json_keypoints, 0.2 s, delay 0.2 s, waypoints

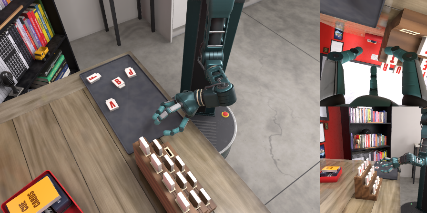R 442 -166 859, 58 -74 -34, 82 52 25, 62, tips 0 -40 153, 34 20 153, -34 20 153. Base. Camera 920 -97 1587, -60 -9 -79, -13 99 -1
{"arm": {"points": [372.7, -76.9, 900.7, 408.6, -187.2, 849.3, 475.5, -144.3, 869.6], "thumb": [0.0, -39.5, 152.5], "index": [33.8, 19.5, 152.8], "middle": [-34.0, 19.6, 152.7]}, "base": [0.0, 0.0, 0.000]}

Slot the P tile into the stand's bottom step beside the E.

{"arm": {"points": [311.6, -145.9, 887.7, 315.7, -254.8, 822.7, 351.0, -266.2, 896.2], "thumb": [0.0, -39.6, 152.5], "index": [34.1, 19.9, 152.8], "middle": [-34.3, 19.6, 152.6]}}
